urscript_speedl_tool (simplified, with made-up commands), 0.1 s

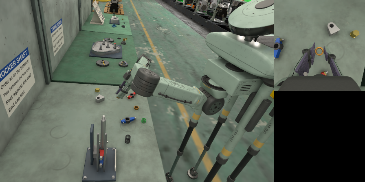R -27 620 891, -50 82 -27, -48 0 88, 28. Base. Camera 689, 7 55 83, 99 -13 0

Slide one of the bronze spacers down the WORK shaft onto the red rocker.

speedl(in_tool([0.168, -0.148, -0.056, 0.12, -0.09, -0.11]), a=5)
rq_move(255)
set_base([0.000, 0.000, 0.00])
